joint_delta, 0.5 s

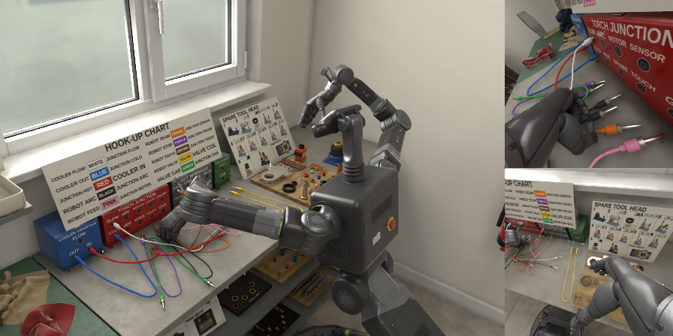R joints 144 72 -88 101 -58 95 -121, 396 -281 331, -27 55 -79, 94 -3 -34, 96, tips 15 -12 123, 21 106 124, 4 106 125, -13 107 122, -28 104 102. L joints 116 36 -122 89 -110 88 -35, 604 309 0, 22 -1 -98, -6 -100 0, 5, tips 17 -33 106, 18 -62 108, 6 -43 74, -10 -40 66, -22 -39 60. Torso joints 168. Base. Camera -436 1108 974, 56 -68 -47, -77 -64 2

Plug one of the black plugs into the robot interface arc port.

Rt500500500 L502506498509490489486495t500495500i502511500m500500500r500499500l500500500
